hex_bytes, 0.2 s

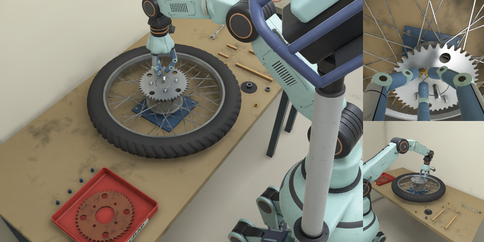R -76 932 1062, 2 100 -9, 57 -8 -82, 19, tips 0 -17 147, 15 8 146, -16 9 147. Base. Camera 1083, -1 75 66, 100 1 0

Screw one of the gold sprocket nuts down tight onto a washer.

8037F78557FC80F7F8DE0800800800800800800800800800800800800
